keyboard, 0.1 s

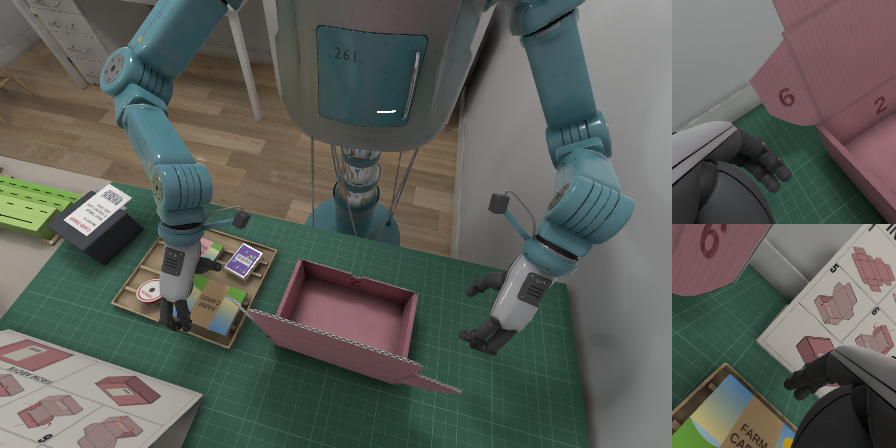R -246 559 180, -1 100 0, -32 0 -95, 96, tips 15 -12 123, 21 106 124, 4 107 125. L 227 500 133, -23 97 8, 30 0 95, 59, tips 15 -9 124, 21 -84 125, 4 -84 125. Base. Camera 630, 1 86 52, 100 -1 0

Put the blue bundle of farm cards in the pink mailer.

R> d1 f13 w1
